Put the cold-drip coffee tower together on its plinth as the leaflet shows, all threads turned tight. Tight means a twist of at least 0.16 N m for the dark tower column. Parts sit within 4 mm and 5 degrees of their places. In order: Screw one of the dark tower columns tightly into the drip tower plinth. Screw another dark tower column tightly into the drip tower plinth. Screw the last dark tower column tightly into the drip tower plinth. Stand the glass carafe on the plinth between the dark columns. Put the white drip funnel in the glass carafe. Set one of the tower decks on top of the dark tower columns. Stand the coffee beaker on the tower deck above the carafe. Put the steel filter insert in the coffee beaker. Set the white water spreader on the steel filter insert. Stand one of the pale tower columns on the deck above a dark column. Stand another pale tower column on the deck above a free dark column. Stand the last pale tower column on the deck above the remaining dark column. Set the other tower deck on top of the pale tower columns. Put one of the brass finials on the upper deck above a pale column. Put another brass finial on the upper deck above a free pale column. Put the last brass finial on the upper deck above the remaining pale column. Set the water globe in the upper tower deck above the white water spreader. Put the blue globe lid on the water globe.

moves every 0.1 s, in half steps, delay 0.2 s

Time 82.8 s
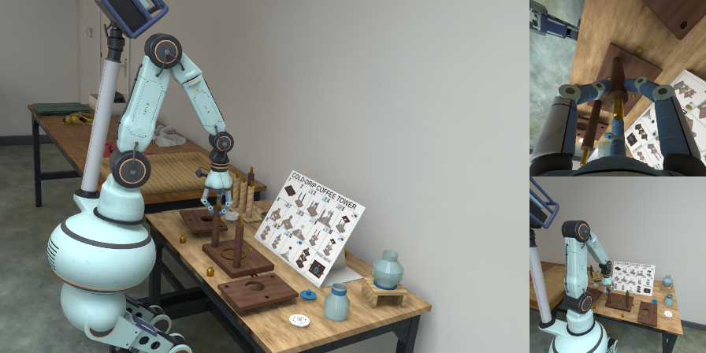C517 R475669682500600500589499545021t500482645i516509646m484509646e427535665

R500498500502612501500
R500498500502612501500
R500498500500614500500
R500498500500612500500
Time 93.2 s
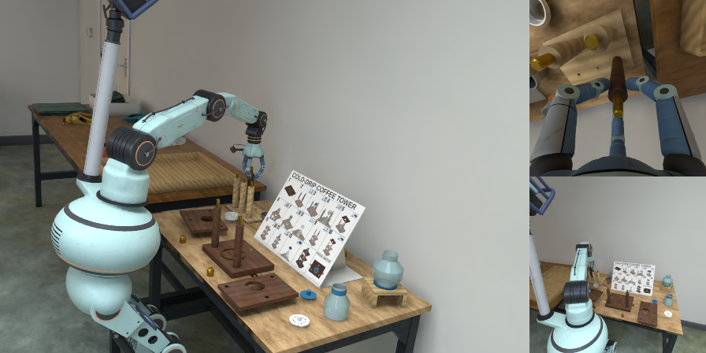C517 R501671801500600500529500596024t500480647i518510647m483510647e457586729

Rt500530480i465480469m536479469
R500496500t500528483i467481473m534480472
R500484500t500522488i473484481m529484480
R500466500t500521488i474484481m528484480
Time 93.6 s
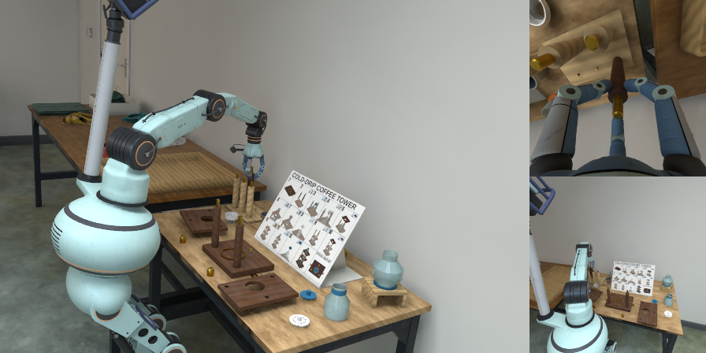C517 R501671801500600500529500596020t500482645i516509645m484509646e457586729

R500434500500496500500
R500406500500494500500t500523487i472483479m530483478
R498388495500490500500t500526484i468481475m533481474
R496384489500484500500t500528482i466479471m536480470
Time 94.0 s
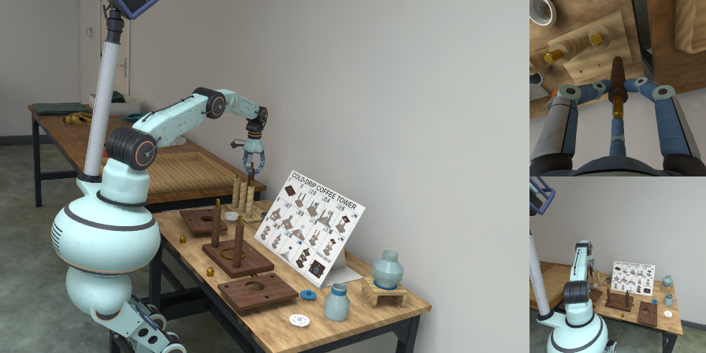C517 R501664801500600500527500596020t500482645i516509645m484509646e457582728

R494388478498478499500t500530480i464478468m537479467
R493402466497474501500m537479468
R489422454499468502500
R487442440500460500500
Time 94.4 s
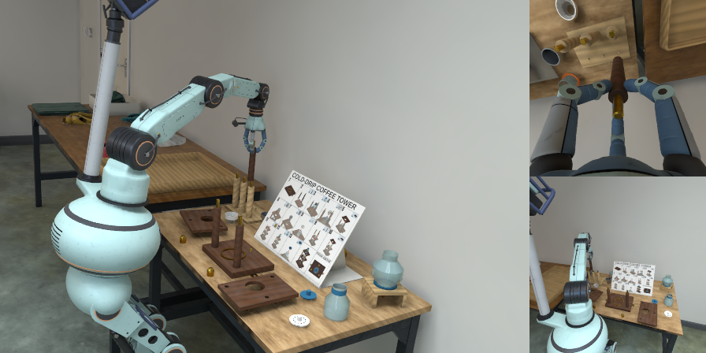C517 R500639798500600500516500599020t500483645i516509645m485509646e454571724

R482466425500454500500
R480486411498450499500
R477508401498446499500
R477524392497442501500
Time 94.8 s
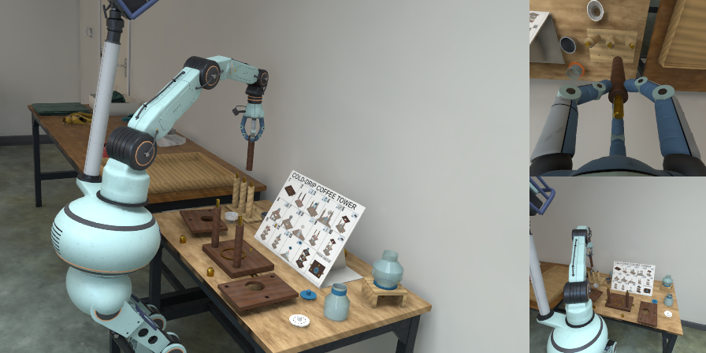C517 R498626785500600501487499599020t500483645i516509645m485509646e451553712

R479536387497442501500
R482542379497440501500
R488542380497442501500
R496542378498442499500
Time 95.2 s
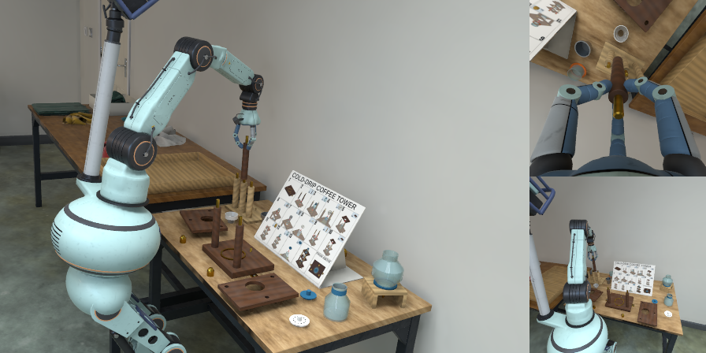C517 R493631762500600501447500585020t500483645i516509645m485509646e445537696

R503542377498444499500
R510542376497446501500
R518544377497452501500
R525542380498458499500
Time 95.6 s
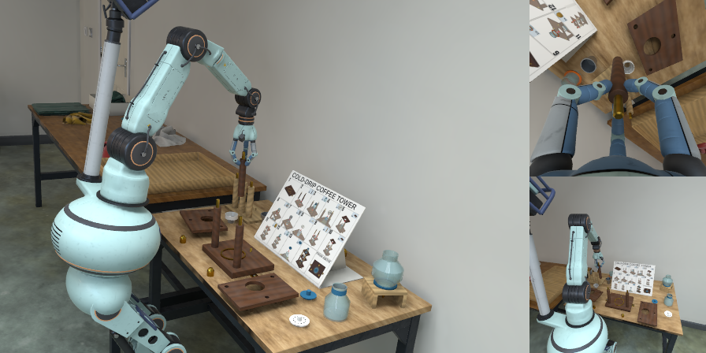C517 R493640736500600501416500555020t500483645i516509645m485509646e442529683

R529542382498464499500
R531542383498470499500
R532544385498476499500
R531546392498480499500
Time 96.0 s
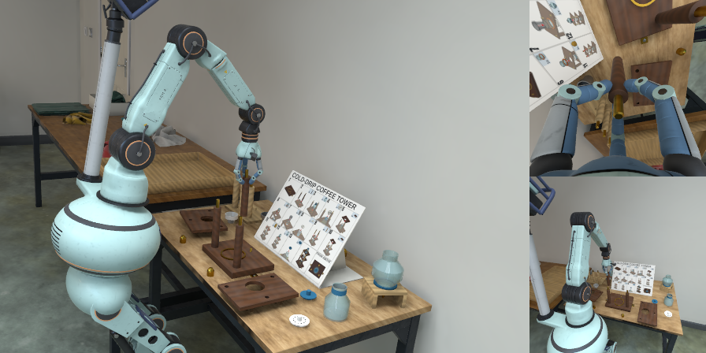C517 R498650709500600501403500525020t500483645i516509645m485509646e443528676

R525542417498486499500
R517534446498492499500
R508518475
R503506493
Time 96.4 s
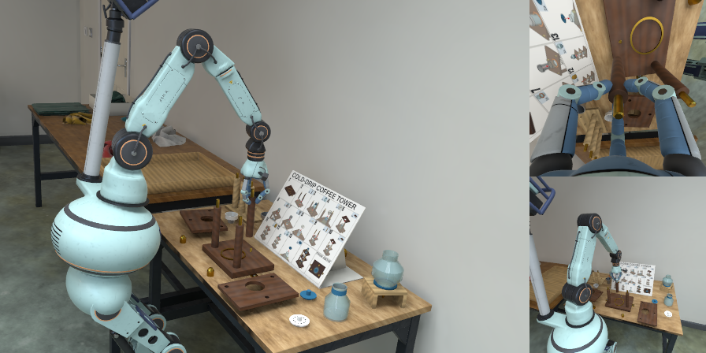C517 R505659687500600501401500511020t500483645i516509645m485509646e451530671

hold
hold
R501500492
R502502481
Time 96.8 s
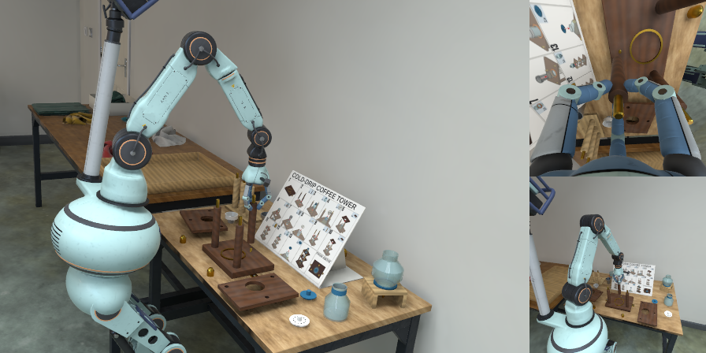C517 R506662683500600500400500509020t500483645i516509645m485509646e453531671

R502504475
R501506477
R501508487
R500512496
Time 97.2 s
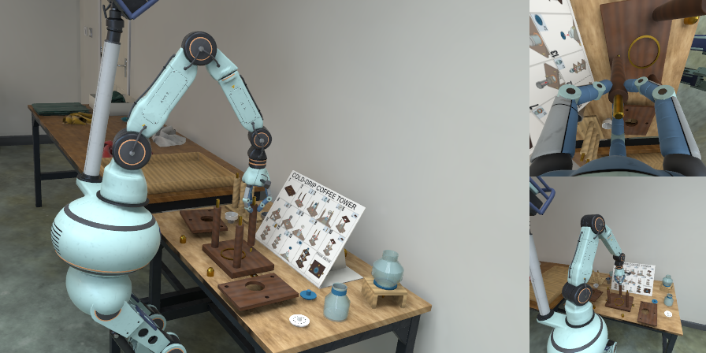C517 R506663679500600500400500509020t500483645i516509645m485509646e453531669

R500514500m537480468
R500514500
R503514499
R503514499
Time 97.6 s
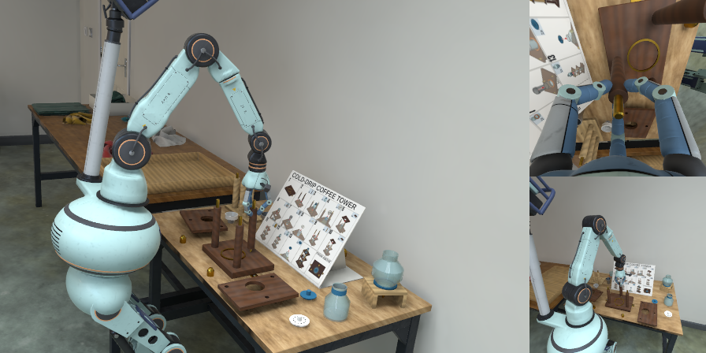C517 R506665678500600500400500509020t500483645i516509645m485509645e455532669

hold
hold
R498502499500550500500
R498502499500600500500
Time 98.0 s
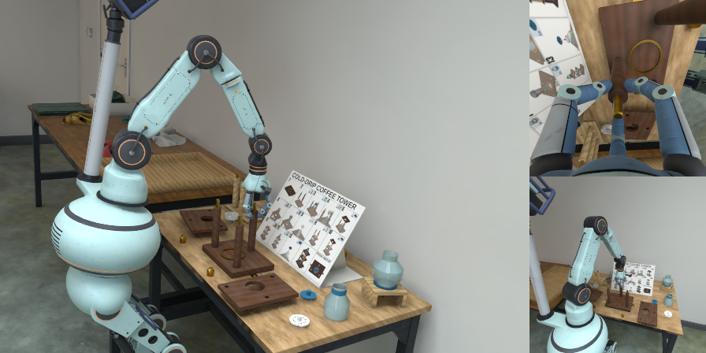C517 R507667678500600500400500509020t500483645i516509645m485509645e457534670

R498502499500618500500
R498502499500620500500
R498502499500622500500
R498502499500620500500
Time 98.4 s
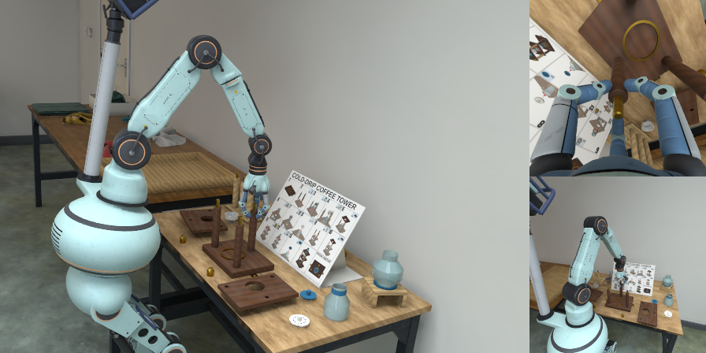C517 R507667678500600500429500571020t500483645i516509645m485509645e457534670

R498502499502620501500
R497502501502620501500
R497502501500620500500
R497502501500620500500
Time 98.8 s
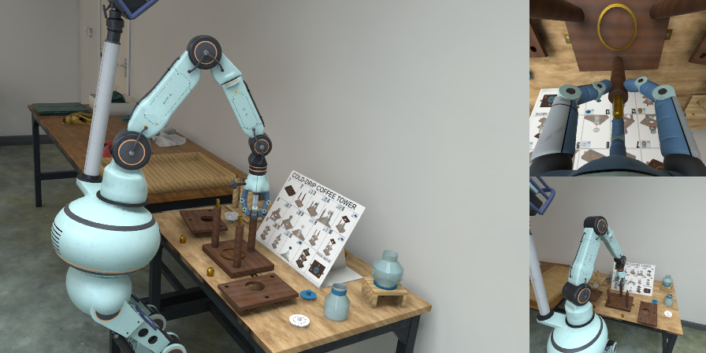C517 R507667678500600500512500599020t500483645i516509645m485509645e457534670

R497502501500620500500
R500502500500620500500
R499502502502620501500
R499502502503620499500
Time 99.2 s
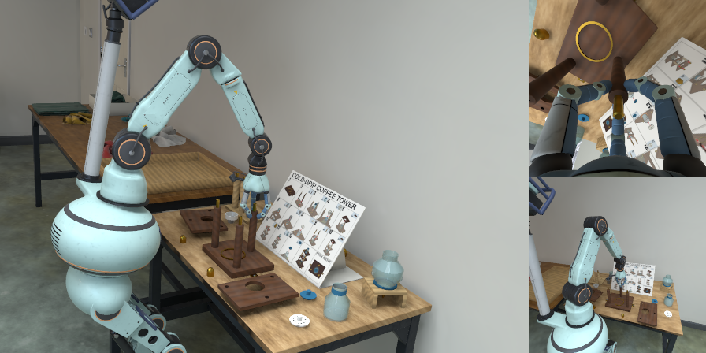C517 R507668678500600499585500553020t500483645i516509645m485509645e457534670

R500502500500620500500
R500502500500622500500
R500502500500620500500m536479470
R500502500501622498500
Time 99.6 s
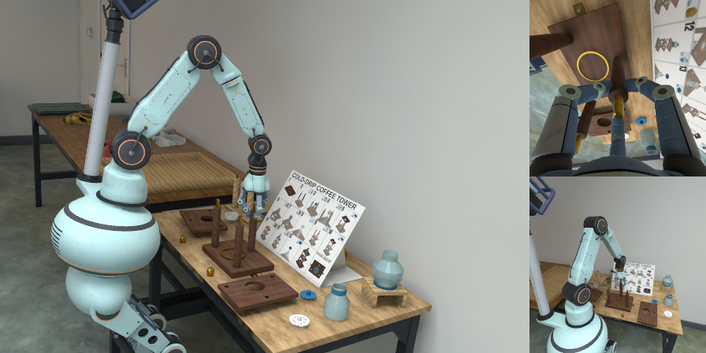C517 R507668678500600500597500478020t500483645i516509645m485510645e457534670

R500502500503622499500
R500502500502620501500
R500502500500622500500
R500502500500620500500
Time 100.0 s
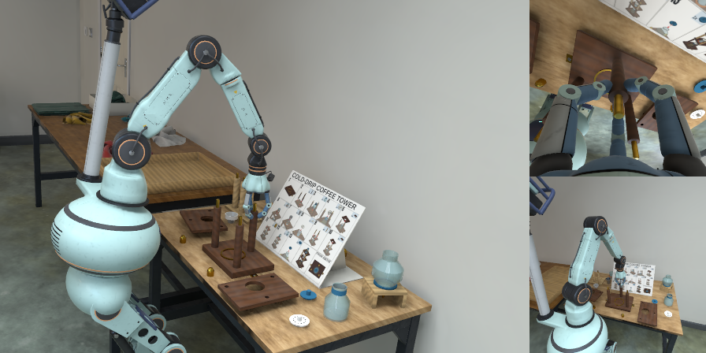C517 R507668678500600500532500405020t500483645i516509645m485509645e457534670

R500502500501620498500
R501502498500620500500
R501502498502620501500
R501502498502612501500
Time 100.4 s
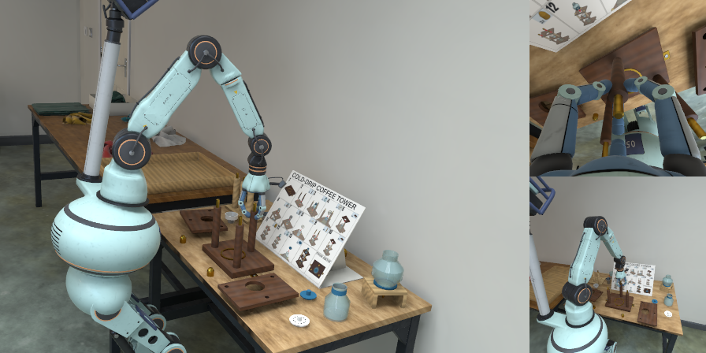C517 R507668678500600500446500416020t500483645i516509645m485509645e457534670

R499502497500570500500
hold
hold
hold
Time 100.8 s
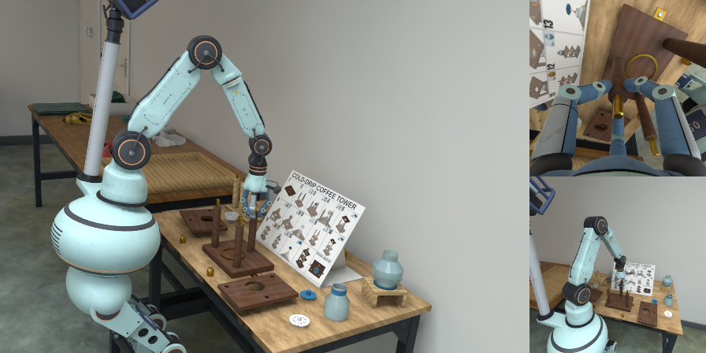C517 R507668678500600500406500465020t500483645i516509645m485509645e457534670

R498502499500498500500t500516492i479488487m521488488
R498502499500496500500t500501500i499500500m501500500
R499502497500494500500t500498500i502501500m498501500
R501502498500486500500t500496500i503502500m497502500
R500502500500448500500i503502500m497502500
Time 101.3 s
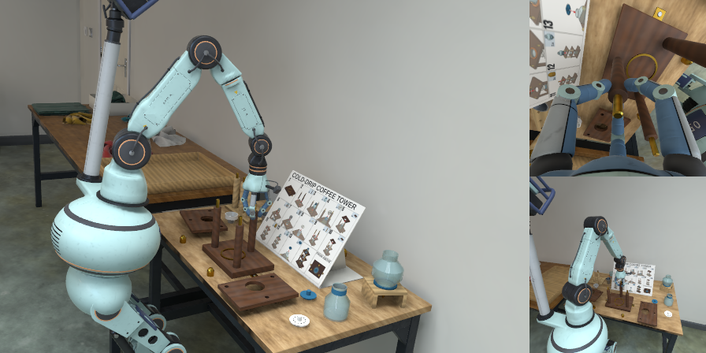C517 R507668678500600500407500464022t500481646i517509646m484510646e457534670

R500502500500404500500t500498500
R500500500498386499500i502501500m497502500
R500500500498382499500t500498500i502501500
R500500500500380500500t500497500i502501500m497501500
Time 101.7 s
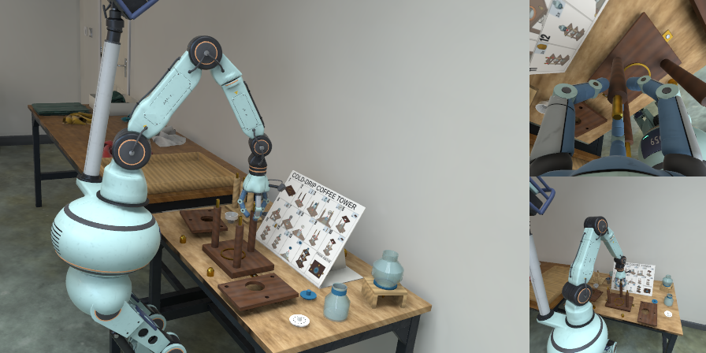C517 R507668678500600500435500424030t500477646i520511646m481511646e458534670

R500500500500382500500t500497501i502501501
R500498500500382500500i501501501
R500498500500380500500
R500500500500384500500
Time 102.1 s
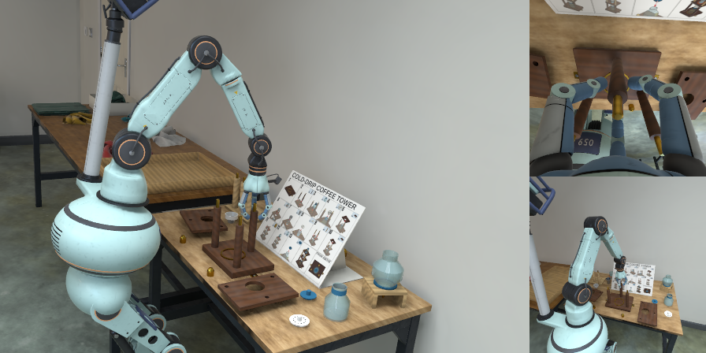C517 R507668678500600500507500400034t500475646i522512646m478513646e457534670

R500500500498382499500
R500500500497382501500
R500500500499382502500
R500500500500380500500
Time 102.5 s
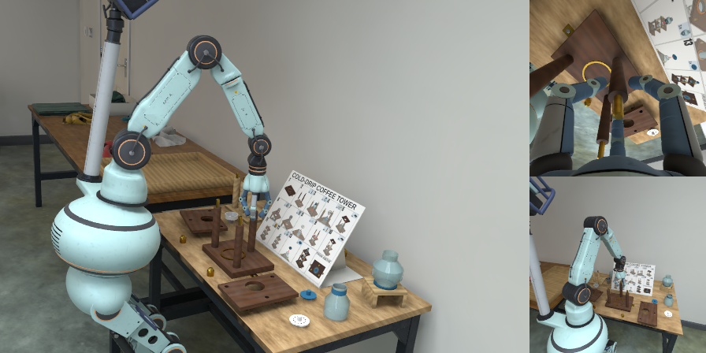C517 R507668678500600500588499452036t500474647i523513647m477513646e457534670

R500500500500382500500
R500500500500380500500
R500500500498382499500
R500500500498382499500
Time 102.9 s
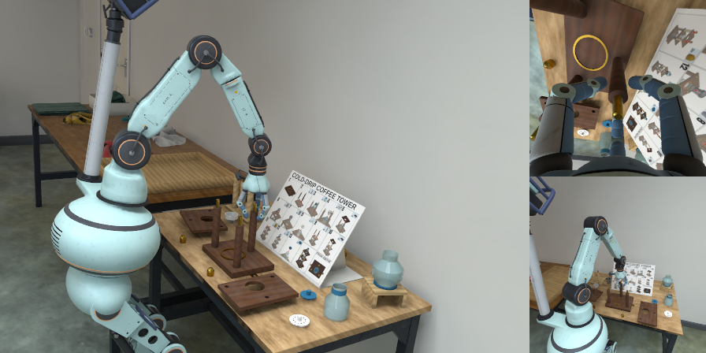C517 R507668678500600500592500539036t500474647i523513647m477513646e457534670

R500500500499382502500
R500500500499382502500
R500500500498382499500
R500500500498382499500
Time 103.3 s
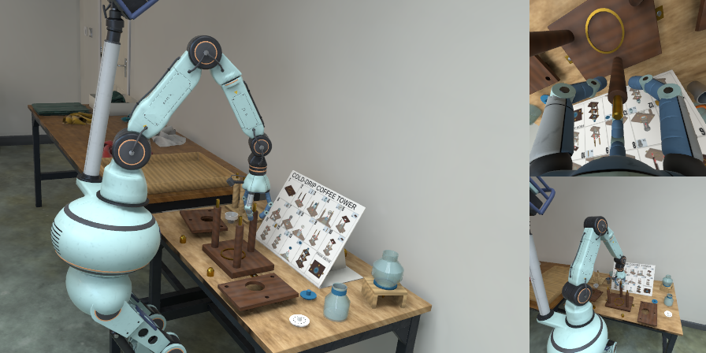C517 R507668678499600500527500596036t500474647i523513647m477513646e457534670

R500500500500382500500
R500500500500382500500
R500500500500380500500
R500500500498382499500
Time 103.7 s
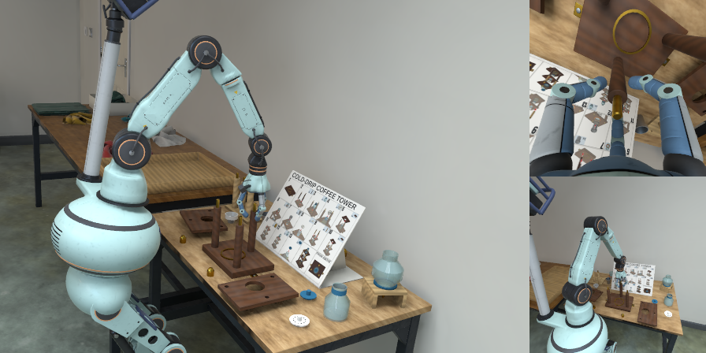C517 R507668678500600500452500588036t500474647i523513647m477513646e457534670

R500500500498390499500
R500498500500430500500
hold
R500500500
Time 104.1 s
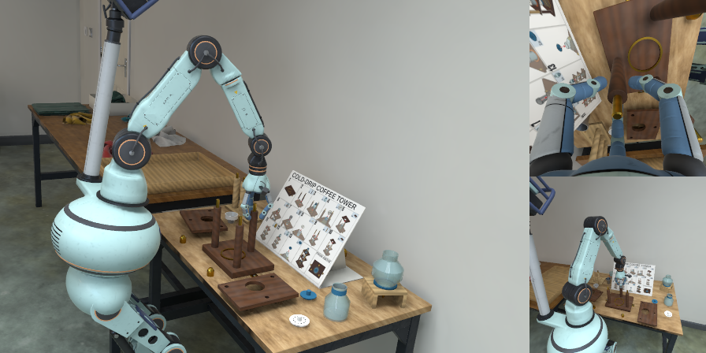C517 R507668678500600500401500513036t500474647i523513647m477513646e457534670

R500502500500500500500
hold
hold
R500498500500498500500t500506500i494497500m504498501
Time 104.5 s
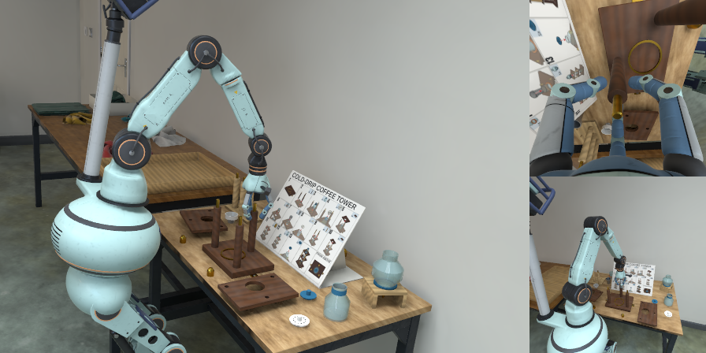C517 R507668678500600500400500509036t500474647i523513647m477513646e457534670

R500500500500496500500t500512500i489494500m510495501
R500500500500500500500m510494500
R500500500500512500500t500508497i489494495m511494495
R499500502500552500500t500519488i476486482m523486483
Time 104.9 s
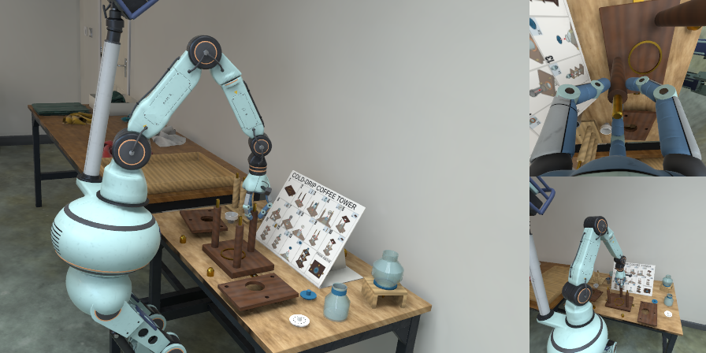C517 R507668678500600500400500508024t500481647i517510647m482510647e457534670

R499502502500596500500t500523485i471483477m528484478
R500500500500616500500t500519489i476487483m522487484
R500498500502618501500t500525485i468483476m529482478
R500498500502620501500t500529482i464481470m533480472
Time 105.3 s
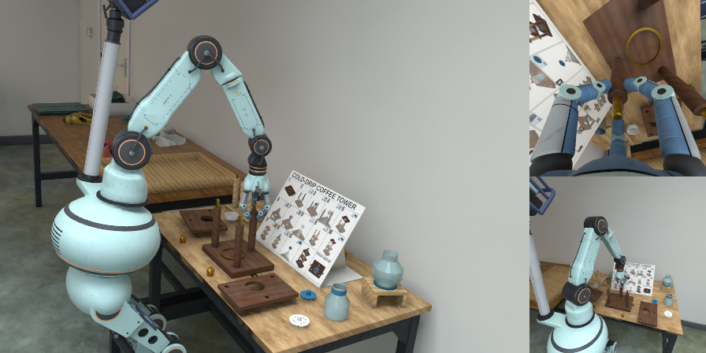C517 R507668678500600500416500554020t500482646i516508646m485510646e457534670

R500498500500620500500t500530480i463480467m535479469
R499498502500618500500i463480467
R499496502501618498500m535478469
R500496500501618498500
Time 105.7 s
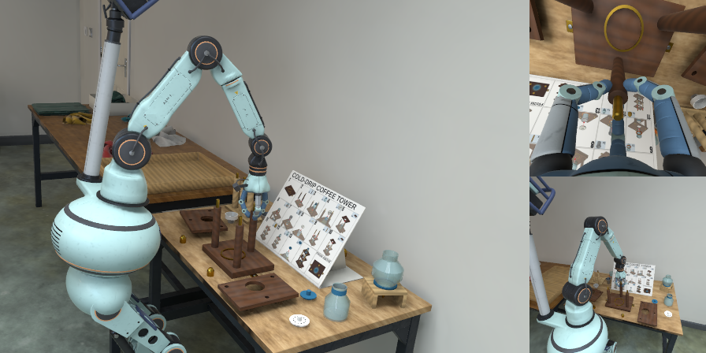C517 R507668678500600500479500598020t500482645i516508646m485510646e458534670

R500496500502618501500
R500496500502620501500
R500496500500620500500
R500496500500620500500
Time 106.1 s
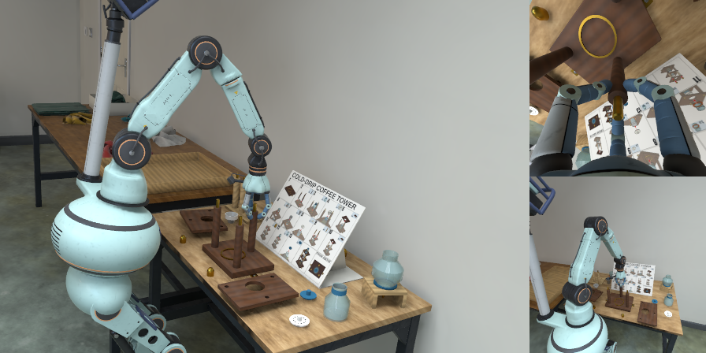C517 R507668678500600500571500570020t500483645i516508646m485510646e458534670

R500496500501620498500
R500496500501620498500
R500496500503618499500
R500496500502620501500
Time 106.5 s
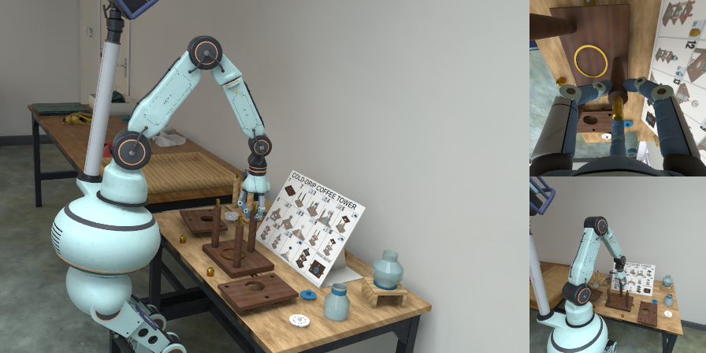C517 R507668678500600499600500499020t500483645i516508646m485510646e458534670

R500496500500620500500
R500496500500620500500
R500496500501618498500
R500498500501618498500
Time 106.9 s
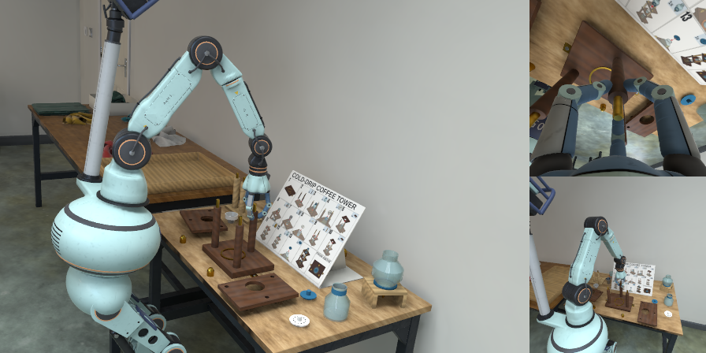C517 R507668678500600500552500415020t500483645i516508646m485510646e458534670

R500496500500620500500
R500496500502620501500
R498498499501618498500
R498496499500618500500i462480467m534477469
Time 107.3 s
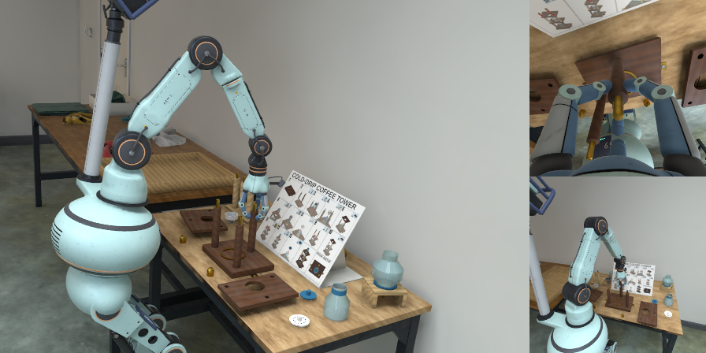C517 R507668678500600500466500406020t500483645i516509646m485510646e458534670

R500496500500612500500
R500498500500572500500
hold
R497496501500504500500t500528482i465481470m532478472
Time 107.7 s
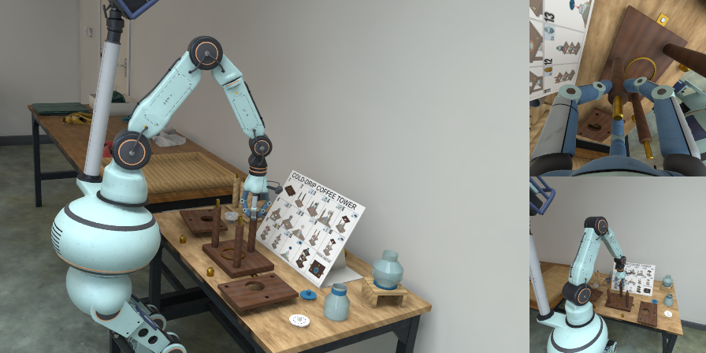C517 R507668678500600500410500456020t500483645i516509646m484509646e458534670

Rt500522487i470485478m526482480
hold
Rt500519490i475487484m522485485
R500498500500498500500t500507497i491495496m508494496
R500498500500496500500t500499500i501500500m499501500
R499498502500494500500t500497500i503501500m498502500
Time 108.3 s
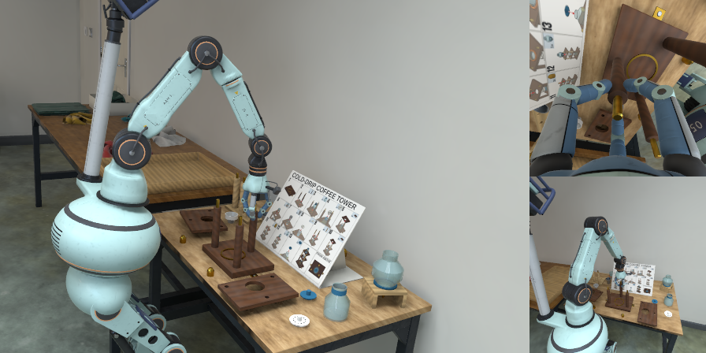C517 R507668678500600500406500466020t500482645i516509646m484509646e458534670

R499498502500486500500t500496500i504502500m497502500
R500498500500446500500
R500500500500404500500m498501500
R500500500500386500500t500499500i502502500m498501500
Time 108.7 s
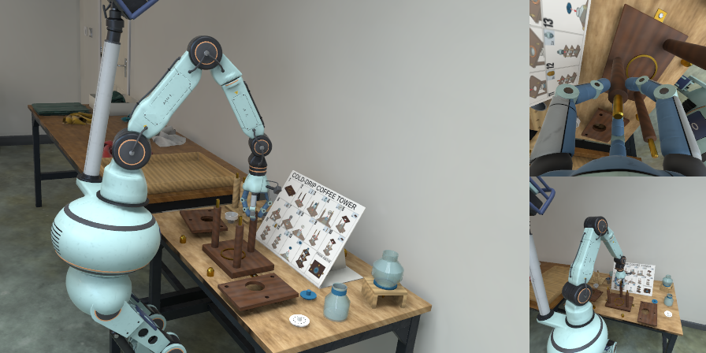C517 R507668678500600500408500460027t500479646i519510646m482511646e458534670

R500500500500384500500t500498500m498501500
R500500500498380499500
R500500500498380499500i501501500m498501500
R500500500500384500500t500499500
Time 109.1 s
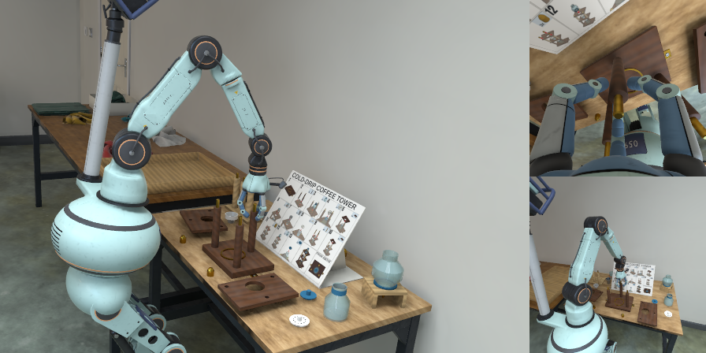C517 R507668678500600500453500412031t500477646i521512646m480512646e457534670

R500500500500382500500
R498500499500380500500
R500500500499382502500
R500500500499380502500
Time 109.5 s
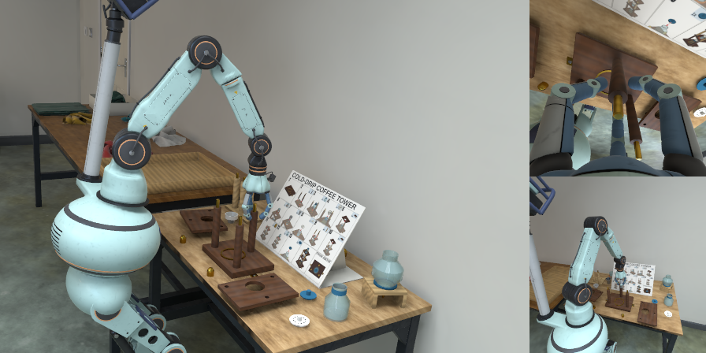C517 R507668678500600500539500408035t500475646i522513646m478513646e457534670

R500500500500380500500
R500500500500382500500
R500500500498382499500
R500500500498382499500
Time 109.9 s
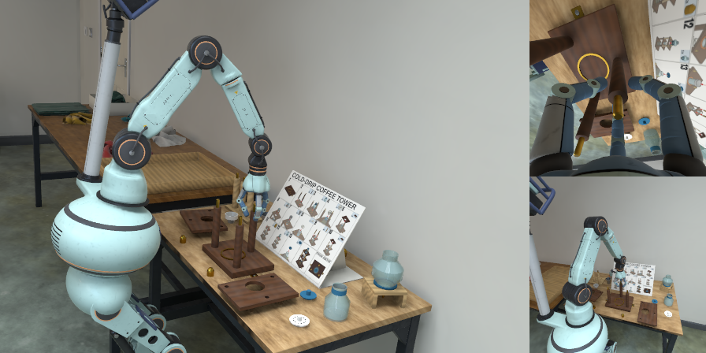C517 R507668678500600500599500484035t500475646i522513646m478513646e457534670

R500500500500382500500
R500500500500382500500
R500500500498382499500
R500500500498380499500
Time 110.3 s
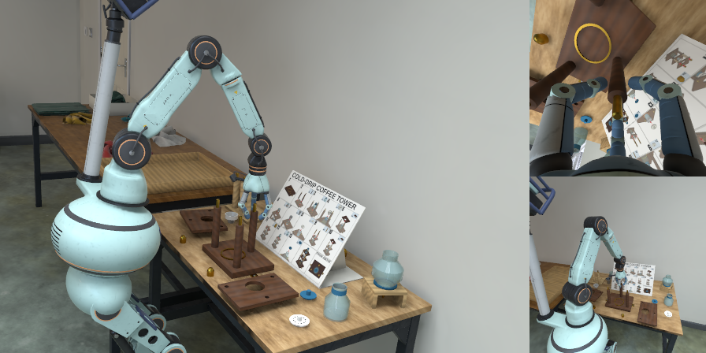C517 R507668678500600500575500567035t500475646i522513646m478513646e457534670

R500500500499382502500
R500500500499380502500
R500500500498380499500
R500500500498382499500
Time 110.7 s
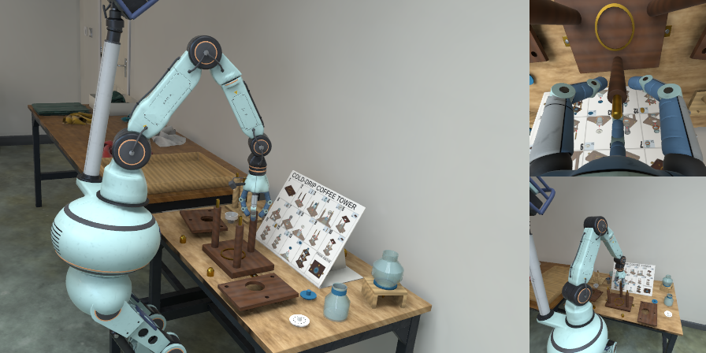C517 R507668678500600500495500600035t500475646i522513646m478513646e457534670

R500500500500384500500
R500500500500382500500
R500500500500388500500
R500500500500432500500
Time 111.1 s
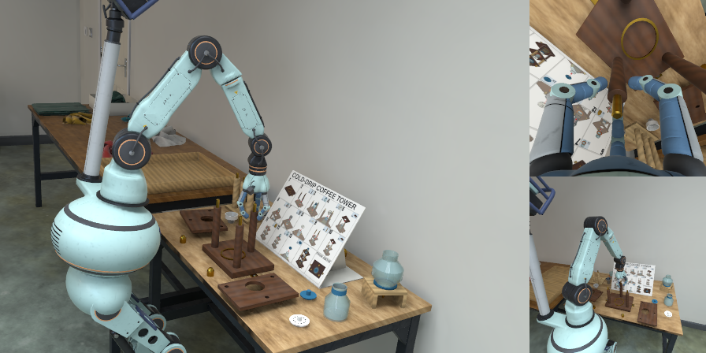C517 R507668678500600500419500559035t500475646i522513646m478513646e457534670

R500500500500476500500
hold
hold
R500500500500498500500t500504500i495497500m504497500
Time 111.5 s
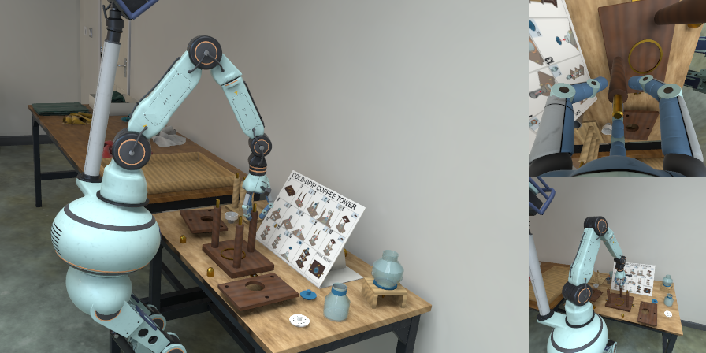C517 R507668678500600500400500509035t500475646i522513646m478513646e457534670

R500500500500496500500t500510500i490494500m509494500
R500500500500500500500t500510500m509494500
R500500500500512500500t500503499i494497498m505497498
R500500500500552500500t500512493i482489488m516491490
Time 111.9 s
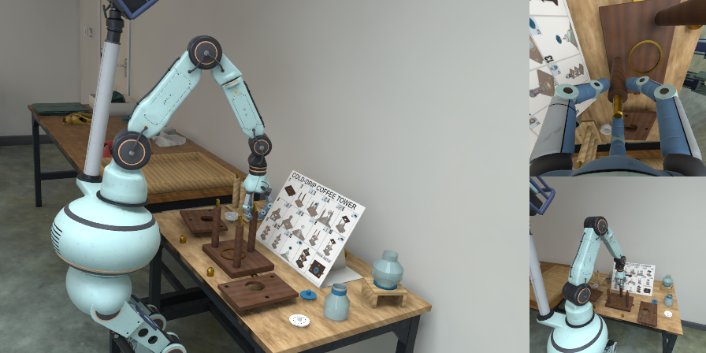C517 R507668678500600500400500508025t500480646i518510647m482510647e457534670

R500502500500594500500t500524485i469482475m529483477
R500500500500616500500t500530480i463479467m535480469
R500498500500620500500
R500498500500620500500
